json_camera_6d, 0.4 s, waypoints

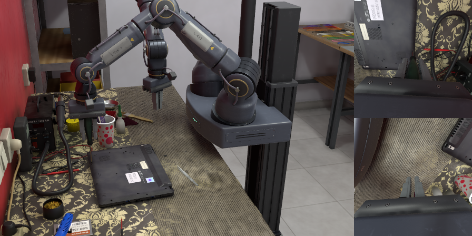R -76 -47 1637, -1 91 41, -68 29 -67, 8. L -288 57 1386, 0 91 41, -97 9 -22, 26. Base. Camera 747, 1 -91 -41
{"right": {"position": [-0.076, -0.047, 1.637], "rotation": [0.733, 0.281, -0.619, -0.680, 0.294, -0.672], "gripper": 0.008}, "left": {"position": [-0.288, 0.057, 1.386], "rotation": [0.238, 0.395, -0.887, -0.971, 0.093, -0.219], "gripper": 0.026}, "base": [0.000, 0.000, 0.000]}

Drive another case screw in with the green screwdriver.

{"right": {"position": [-0.076, -0.047, 1.637], "rotation": [0.733, 0.281, -0.619, -0.680, 0.294, -0.672], "gripper": 0.009}, "left": {"position": [-0.288, 0.057, 1.386], "rotation": [0.231, 0.401, -0.887, -0.973, 0.088, -0.214], "gripper": 0.000}, "base": [0.000, 0.000, 0.000]}
